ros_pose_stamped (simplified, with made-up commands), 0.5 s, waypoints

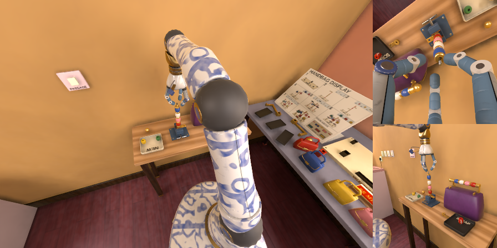R 521 182 260, 1 0 -100, 68 73 1, 32, tips 0 -24 146, 21 12 147, -21 12 146. Camera 18 150 674, 66 -1 -76, -1 -100 0
pose: {position: {x: 0.5214, y: 0.1817, z: 0.2601}, orientation: {x: 0.368, y: 0.930, z: 0.002, w: 0.003}}
gripper: {position: 0.0325}
thumb: {thumb_x: 0.0000, thumb_y: -0.0241, thumb_z: 0.1465}
index: {index_x: 0.0214, index_y: 0.0118, index_z: 0.1467}
middle: {middle_x: -0.0209, middle_y: 0.0121, middle_z: 0.1463}

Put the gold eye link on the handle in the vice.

pose: {position: {x: 0.5039, y: 0.1047, z: 0.1987}, orientation: {x: 0.364, y: 0.932, z: 0.003, w: 0.003}}
gripper: {position: 0.0328}
thumb: {thumb_x: 0.0000, thumb_y: -0.0239, thumb_z: 0.1464}
index: {index_x: 0.0213, index_y: 0.0116, index_z: 0.1465}
middle: {middle_x: -0.0209, middle_y: 0.0123, middle_z: 0.1468}
